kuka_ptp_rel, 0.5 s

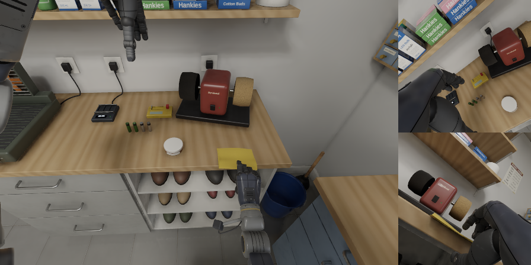R joints 33 -21 -29 91 -10 29 -1, 500 -161 -3, 90 -4 -43, 43 -2 90, 28, tips 15 17 125, 15 76 126, 6 43 75, -10 41 66, -22 39 60. L joints 20 112 -45 71 64 -115 43, 525 110 434, 0 0 -100, -100 0 0, 96, tips 15 12 123, 21 -106 124, 4 -106 125, -13 -107 122, -28 -104 102. Torso joints 585. Camera 115 -3 570, 72 -3 -70, -4 -100 0

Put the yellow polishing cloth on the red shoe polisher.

R: PTP_REL {A1 3.18, A2 3.48, A3 -4.23, A4 -2.49, A5 3.04, A6 -0.65, A7 -2.36}
R: GRIP(27.9)
